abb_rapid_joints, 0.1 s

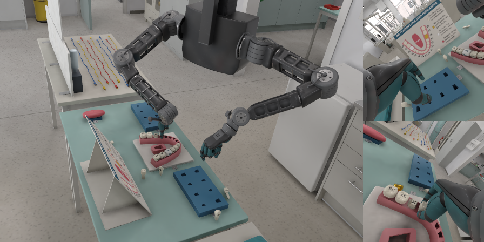R joints 63 17 -106 94 -94 96 43, 300 -74 59, 1 0 -100, -77 -64 -1, 11, tips 16 29 124, 15 63 125, 7 46 63, -10 43 56. L joints 92 81 -125 129 -138 33 -139, 414 272 172, 0 1 -100, -87 49 0, 28, tips 15 -17 124, 15 -77 125, 6 -43 74, -10 -40 66. Torso joints 469. Base. Camera 1443 750 1082, -71 -44 -55, -58 81 9
T_ROB_R: MoveAbsJ [63.0,17.5,-106.2,94.3,-93.9,96.5,42.8], vmax, fine, tool0;
T_ROB_R: g_MoveTo 10.6;
T_ROB_R: Set_thumb [15.5,28.6,124.2];
T_ROB_R: Set_index [15.4,62.9,125.2];
T_ROB_R: Set_middle [6.6,45.5,62.8];
T_ROB_R: Set_ring [-9.9,42.7,55.9];
T_ROB_L: MoveAbsJ [92.3,81.3,-125.2,128.7,-138.0,32.8,-139.0], vmax, fine, tool0;
T_ROB_L: g_MoveTo 28.1;
T_ROB_L: Set_thumb [15.1,-16.9,124.4];
T_ROB_L: Set_index [15.3,-76.8,125.3];
T_ROB_L: Set_middle [6.2,-43.1,73.8];
T_ROB_L: Set_ring [-9.9,-40.4,65.7];
Set_torso [469.2];
Set_base [0.0,0.0,0.0];

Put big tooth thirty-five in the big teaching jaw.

T_ROB_R: MoveAbsJ [63.0,17.5,-106.2,94.4,-93.9,96.4,42.9], vmax, fine, tool0;
T_ROB_R: g_MoveTo 15.0;
T_ROB_R: Set_thumb [15.0,25.1,124.2];
T_ROB_R: Set_index [16.0,66.9,125.2];
T_ROB_R: Set_middle [6.6,44.8,63.5];
T_ROB_R: Set_ring [-9.9,41.9,56.7];
T_ROB_L: g_MoveTo 28.2;
T_ROB_L: Set_thumb [15.3,-17.3,124.4];
T_ROB_L: Set_index [15.4,-77.0,125.3];
T_ROB_L: Set_middle [6.2,-43.1,73.9];
T_ROB_L: Set_ring [-9.9,-40.4,65.8];
